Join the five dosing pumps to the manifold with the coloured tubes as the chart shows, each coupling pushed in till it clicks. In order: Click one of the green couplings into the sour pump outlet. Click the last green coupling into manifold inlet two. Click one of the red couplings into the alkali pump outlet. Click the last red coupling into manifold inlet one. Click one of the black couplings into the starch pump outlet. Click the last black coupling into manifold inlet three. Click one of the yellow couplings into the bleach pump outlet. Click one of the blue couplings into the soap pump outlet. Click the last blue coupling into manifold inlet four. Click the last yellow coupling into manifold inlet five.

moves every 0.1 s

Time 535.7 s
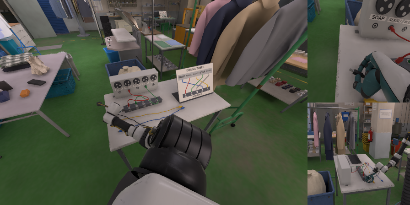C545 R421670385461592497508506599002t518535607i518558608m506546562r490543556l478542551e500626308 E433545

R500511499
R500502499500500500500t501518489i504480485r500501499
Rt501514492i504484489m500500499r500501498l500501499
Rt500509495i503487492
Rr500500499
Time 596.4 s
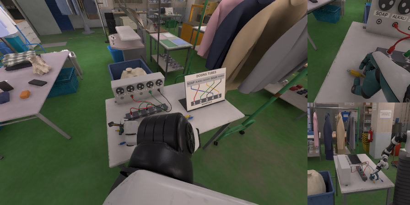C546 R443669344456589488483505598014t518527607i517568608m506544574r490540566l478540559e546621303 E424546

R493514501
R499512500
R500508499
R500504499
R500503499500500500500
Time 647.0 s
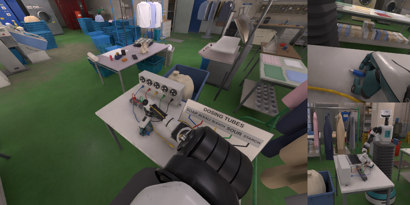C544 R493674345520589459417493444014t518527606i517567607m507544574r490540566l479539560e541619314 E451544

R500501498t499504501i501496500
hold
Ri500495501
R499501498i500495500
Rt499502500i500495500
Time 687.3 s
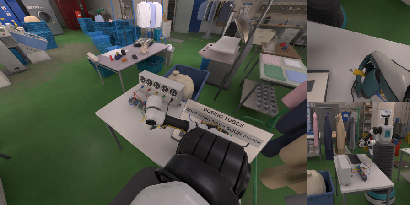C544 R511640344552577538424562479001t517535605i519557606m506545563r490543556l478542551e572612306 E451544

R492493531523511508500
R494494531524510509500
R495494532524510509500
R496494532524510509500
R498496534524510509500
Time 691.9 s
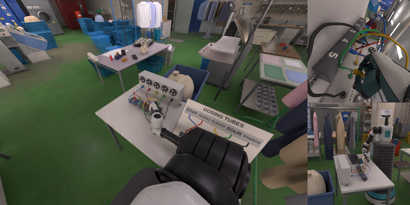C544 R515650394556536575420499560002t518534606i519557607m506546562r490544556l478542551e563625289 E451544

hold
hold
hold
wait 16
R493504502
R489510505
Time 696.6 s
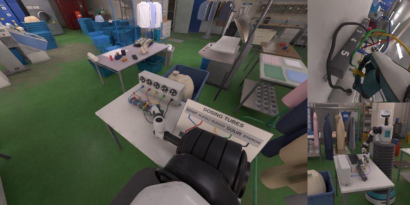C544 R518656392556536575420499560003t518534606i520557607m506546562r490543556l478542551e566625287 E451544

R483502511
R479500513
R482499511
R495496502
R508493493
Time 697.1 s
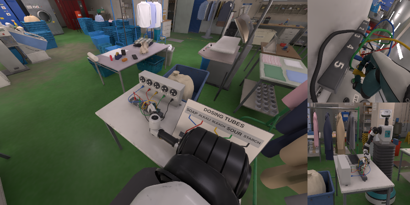C544 R513656396556536574420500560003t518534606i520557607m506546562r490543556l478542551e557628288 E451544

R512490491
R508488494
R502491497
hold
hold
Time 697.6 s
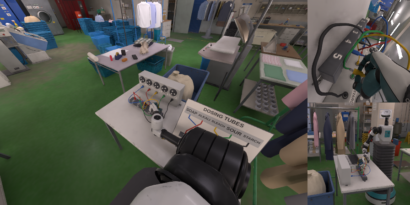C544 R515653394556536575420499560003t518534606i520557607m506546562r490543556l478542551e563626288 E451544

hold
hold
hold
Rt502510495
hold
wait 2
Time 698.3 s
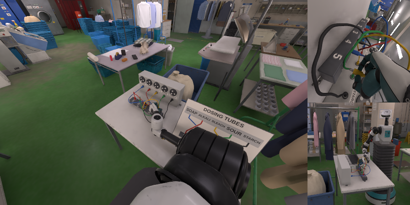C544 R515653394556536575420499560003t518534606i520557607m506546562r490543556l478542551e563626288 E451544

hold
hold
hold
hold
hold
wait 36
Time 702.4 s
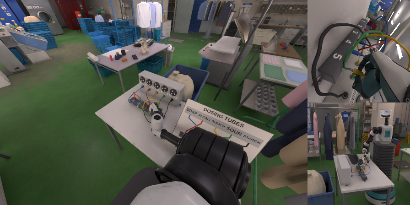C544 R515653394556536575420499560003t519534606i520557607m506546562r490543556l478542551e563626288 E451544

hold
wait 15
Rt503510495i500492496
hold
hold
hold
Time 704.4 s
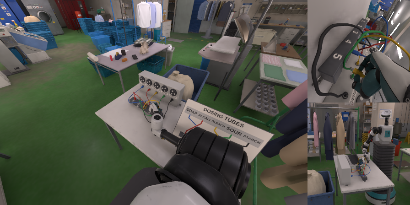C544 R515653394556536575420499560003t520534606i519557607m506546562r490543556l478542551e563626288 E451544

hold
hold
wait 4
Rt500510495
hold
hold
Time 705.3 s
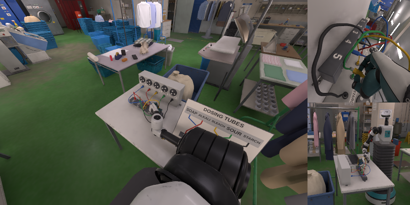C544 R515653394556536575420499560003t520534606i519557607m506546562r490543556l478542551e563626288 E451544

hold
hold
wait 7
Rt499510495
hold
hold
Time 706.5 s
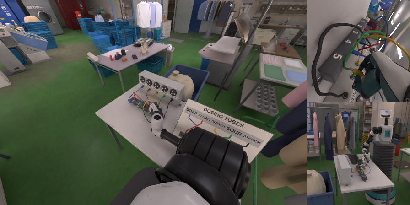C544 R515653394556536575420499560003t519534606i519557607m506546562r490543556l478542551e563626288 E451544

hold
hold
hold
hold
hold
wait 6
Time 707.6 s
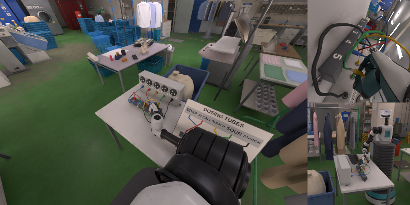C544 R515653394556536575420499560002t518534606i519557607m506546562r490543556l478542551e563626288 E451544

hold
hold
hold
hold
hold
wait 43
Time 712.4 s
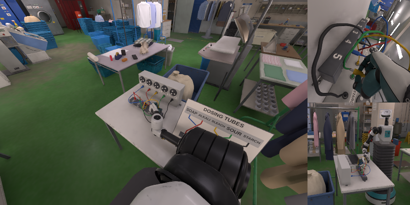C544 R515653394556536575420499560002t518534606i519557607m506546562r490543556l478542551e563626288 E451544

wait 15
Ri502491495
hold
hold
hold
hold
hold
hold
hold
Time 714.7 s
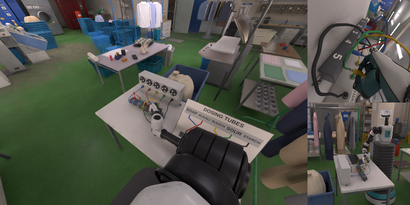C544 R515653394556536575420499560002t518534606i519557607m506546562r490543556l478542551e563626288 E451544

hold
hold
hold
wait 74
Rt503510496
hold
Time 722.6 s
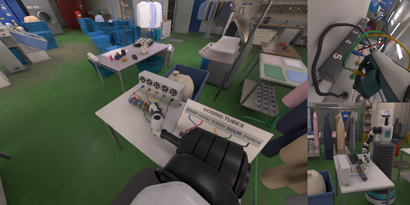C544 R515653394556536575420499560002t518534606i519557607m506546562r490543556l478542551e563626288 E451544

hold
R495496485498502497500
R489495470495504493500
R479498462493506491500t501511494i501490494
R471503462492507490500t502514493i502488493
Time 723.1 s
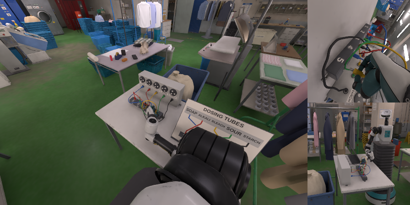C544 R509652382564536568425511565002t519534606i519557607m506546562r490543556l478542551e554631280 E451544

R465508466491506490500t501513493i502489493
R463513473491505490500t501510495i502492495
R466514487493504492500
R471514498495503494500
R483508502
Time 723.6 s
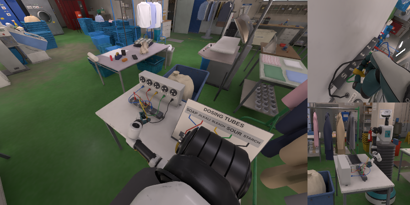C544 R493659373574534558433530568002t519534606i519558607m506546562r490543556l478542551e527636271 E451544

R494502501
hold
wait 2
R499499499
hold
hold
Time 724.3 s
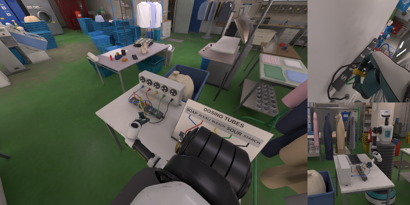C544 R493660373574534558433530567002t519534606i519558607m506546562r490543556l478542551e525636272 E451544

hold
hold
hold
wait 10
R502500509499500500500
R505501519
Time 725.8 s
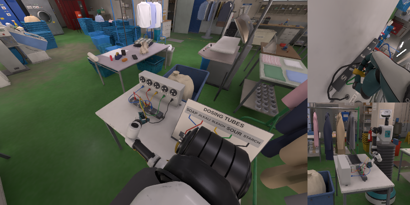C544 R493660375574534558433531567002t519534606i519558607m506546562r490543556l478542551e526636273 E451544

R509500523500499501500
R512496520502498503500
R515487514505497506500t500511495i501490496
R517480510508496509500
R521480509509495510500
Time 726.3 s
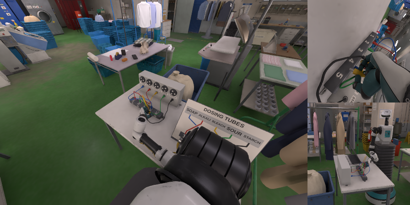C544 R500656384568536563428521566002t518534606i519558607m506546562r490543556l478542551e536635280 E451544

R524483510509495510500
R525490512508495509500
R524496514507496508500
R522502516504497505500
R518504515502497503500
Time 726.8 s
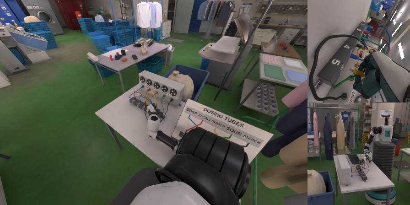C544 R512653392557537573421501561002t517534606i518557608m506546562r490543556l478542551e559628286 E451544

R510503509
hold
hold
hold
hold
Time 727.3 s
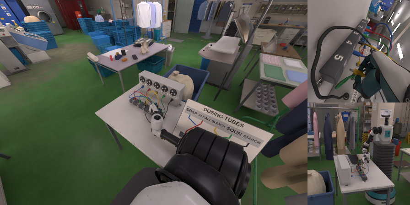C544 R515654394556537574420500560002t517534606i518557608m506546562r490543556l478542551e562626288 E451544

R499501499
R499503499
R499504499
R499504500
R499504500499500500500
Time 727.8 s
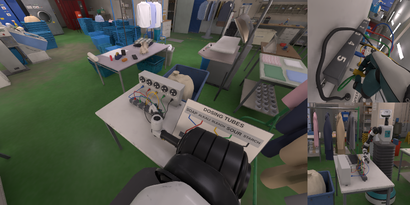C544 R515656394556537574420500560002t517534606i518557608m506546562r490543556l478542551e561627287 E451544

R499503500
R499504499
R499505499
R499504499
R500503499
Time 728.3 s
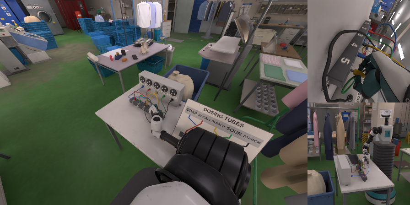C544 R515658394556538574420500560002t517534606i518557608m506546562r490543556l478542551e560627287 E451544

Rt503514493i503487493
Rt503516491i503485491
Rt503518490i504483490
Rt503520488i504481488
R501502499t504523485i505479485
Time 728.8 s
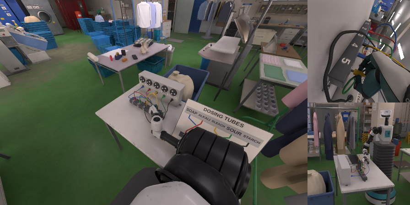C544 R515659394556538574420500560001t516535606i518557608m506546562r490543556l478542551e560627287 E451544

R501503498501500501500
R502505498501500502500
R502506497501500502500t505522486
R502507497501500502500
R503506497501501501500
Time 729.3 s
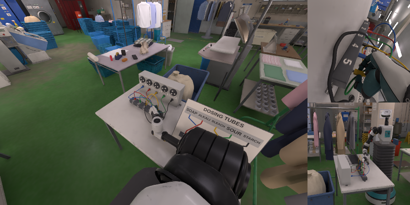C544 R515660394554537575420495560001t516536605i518558608m506546562r490543556l478542551e562627287 E451544

R503507497501501501500
hold
hold
hold
R502507497
R502509496
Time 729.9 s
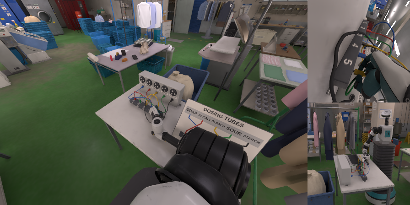C544 R515660394554537576420493560001t516536605i518558608m506546562r490543556l478542551e562627287 E451544

R503510495
R505509495
R507509496
R506509498
R504509500
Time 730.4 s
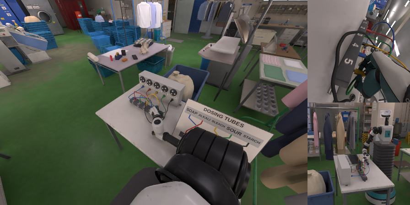C544 R516660393554537576420493560000t515537605i518559608m506546562r490543556l478542551e563626287 E451544

R502510501
R500509501
R499509499
R499506498
R502507497
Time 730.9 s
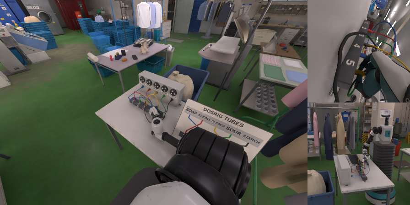C544 R515662394554537576420493560000t515537605i518558608m506546562r490543556l478542551e561627287 E451544

R503507496
hold
R503507497
hold
hold
R500500499
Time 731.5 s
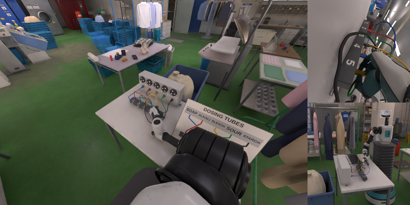C544 R515662394554537576420493560000t515537605i518559608m506546562r490543556l478542551e561627287 E451544

R501500499
R502499499
R501498500
R501498500
hold
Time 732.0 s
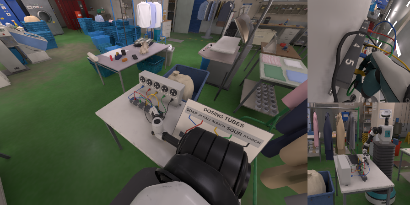C544 R516661394554538575421494560000t517537605i518558608m506546562r490543556l478542551e562627287 E451544

hold
Rt503519489i504480487m500499501r500499501l500500501
Rt502508495i502491494m500499505r500498503l500500503
Rt501496501i500504499m500497508r500499505l501498506
Rt501491502i499509500m500499507r500499506l501498507
Rt500489503i498509500m500500508r500499504
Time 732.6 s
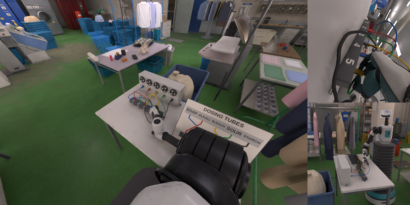C544 R516661394554537575421494560008t518531606i518564607m506543570r490541562l479540557e562627287 E451544

Ri498507501m500501508r500500502l500499503
Rt500497500i500502501m500501506r500500502
Rt500500499i500499500m499501505r500500502
Rt500501499m499501504r500500502
R499499501
Rr500499501
hold
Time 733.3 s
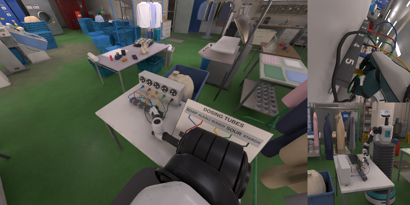C544 R516661393554537575420494560014t517526606i517568608m506543575r490541565l478539559e562627287 E451544

R498497499r500499501
R495494494m500502502
R491487488
R487478482m500500499
R484470479m500500498
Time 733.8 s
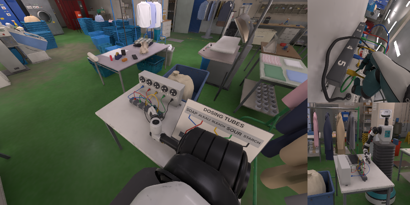C544 R511654388554537575420494560014t517526606i517568608m506544577r490540566l478539559e561628283 E451544

R484466478
R488471483m500500498
R494486492m500499499
R498496498
R499499500
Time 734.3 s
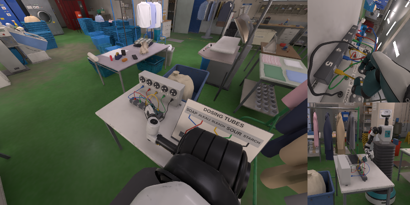C544 R508646382554537575420494560014t517527606i517567607m506543574r490540566l478539559e559629279 E451544

hold
R497494498501498499500
R494485495504495497500
R491475491507492494500
R489468487509488492500
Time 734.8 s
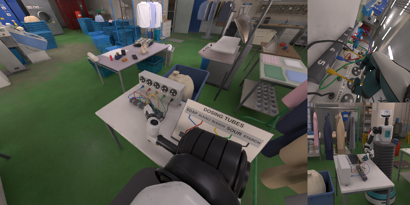C544 R505638380549529582415495553014t517527606i517567607m506543574r490540566l478539559e561629278 E451544

R487463484511486490500
R485463482512484488500
R485466481512484486500
R485470480512484485500
R486474481512485486500
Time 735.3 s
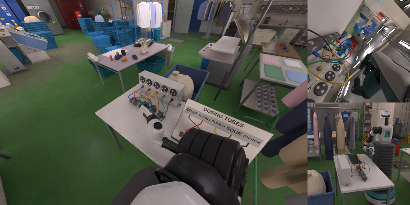C544 R497620371527501596404509527014t517526606i517567607m506543574r490540566l478539559e570625275 E451544

R487477482511486487500
R488481485509488488500
R489485487508491490500
R492489491506494494500
hold
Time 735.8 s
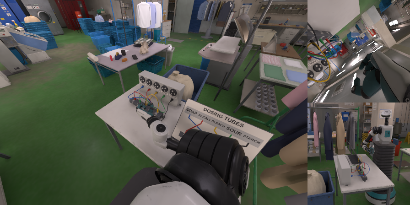C544 R492612365509484598403522512014t517526606i517567607m506543574r490540566l478539559e577620276 E451544

R497498499501499499500
R498499500
hold
hold
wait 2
R497499500
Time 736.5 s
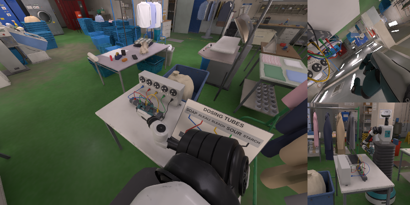C544 R492612365508483598403523512014t517526606i517567607m506543574r490540566l478539559e578619277 E451544

hold
hold
R498499500
hold
hold
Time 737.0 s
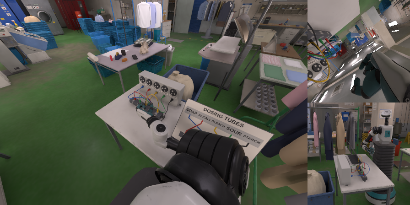C544 R491612365509483598403523512014t517526606i517567607m506543574r490540566l478539559e577620276 E451544

hold
hold
hold
hold
